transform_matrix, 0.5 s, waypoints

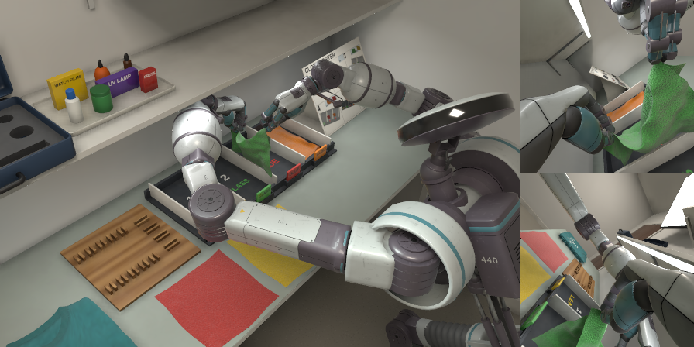R 728 -18 263, 41 38 -83, -3 91 41, 0, tips 20 45 152, 26 58 153, 6 59 153. L 891 -29 179, 5 -28 -96, -3 96 -28, 0, tips 22 -51 153, 31 -67 155, 6 -62 153. Base. Camera -143 965 1131, 53 -57 -63, -72 -69 2
right matrix: -0.913 -0.031 0.407 0.728 0.140 0.913 0.384 -0.018 -0.383 0.408 -0.829 0.263; gripper: 0.000; thumb: 0.020 0.045 0.152; index: 0.026 0.058 0.153; middle: 0.006 0.059 0.153
left matrix: -0.998 -0.032 0.053 0.891 -0.045 0.959 -0.279 -0.029 -0.042 -0.281 -0.959 0.179; gripper: 0.000; thumb: 0.022 -0.051 0.153; index: 0.031 -0.067 0.155; middle: 0.006 -0.062 0.153
base: 0.000 0.000 0.000

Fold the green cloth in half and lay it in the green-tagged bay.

right matrix: -0.924 -0.031 0.380 0.757 0.137 0.903 0.407 -0.016 -0.356 0.428 -0.831 0.226; thumb: 0.024 0.067 0.144; index: 0.029 0.043 0.147; middle: 0.006 0.054 0.150
left matrix: -0.998 -0.033 0.057 0.929 -0.044 0.976 -0.211 -0.029 -0.048 -0.213 -0.976 0.158; thumb: 0.024 -0.075 0.143; index: 0.029 -0.049 0.148; middle: 0.006 -0.055 0.150
